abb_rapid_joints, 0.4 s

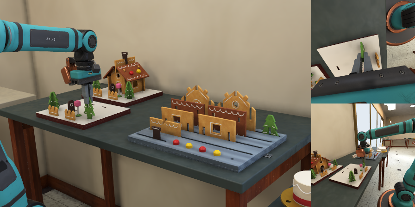R joints -24 -21 120 0 81 -80, 408 156 88, 0 0 -100, -97 -25 0, 7. Camera -232 -1210 474, 55 79 -27, 81 -58 -4
MoveAbsJ [-24.2,-20.8,120.1,0.1,80.8,-80.0], vmax, fine, tool0;
g_MoveTo 6.7;

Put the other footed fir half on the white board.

MoveAbsJ [-24.2,-20.7,121.0,0.1,79.8,-80.1], vmax, fine, tool0;
g_MoveTo 7.7;
